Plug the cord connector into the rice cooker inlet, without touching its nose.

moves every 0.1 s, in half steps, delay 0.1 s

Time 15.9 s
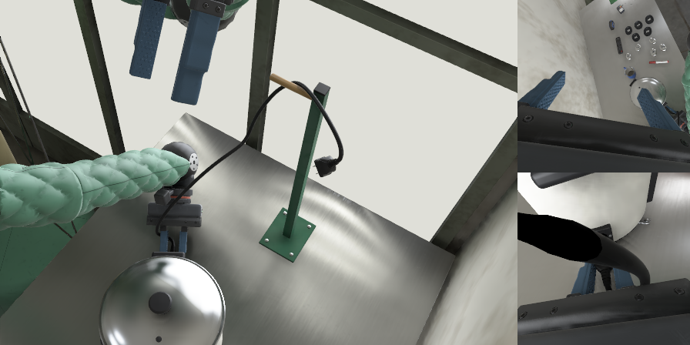C557 R472782374499550414400500502024e403675351 L483601338479571433457554572110e484663448

R498496494
R497496492
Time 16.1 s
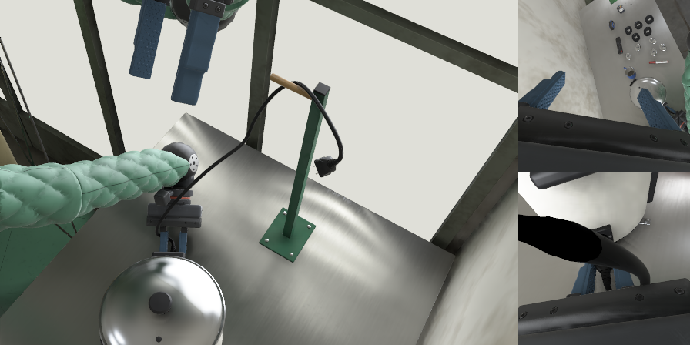C557 R472782374499550413400500502024e403675351 L483601338479571433457554572110e484663448

R496498491
hold
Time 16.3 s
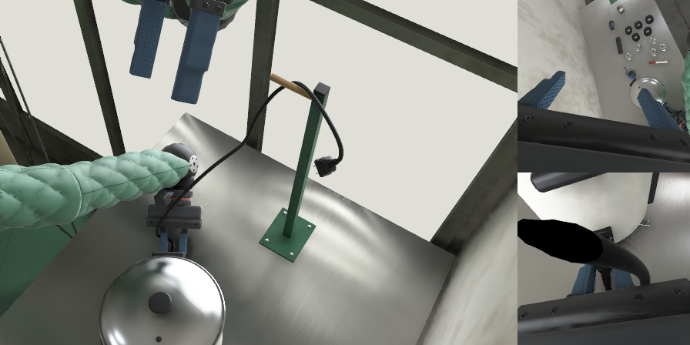C557 R472782373499550413400500501024e402674351 L483601338479571433457554572110e484663448

hold
hold
R497498492
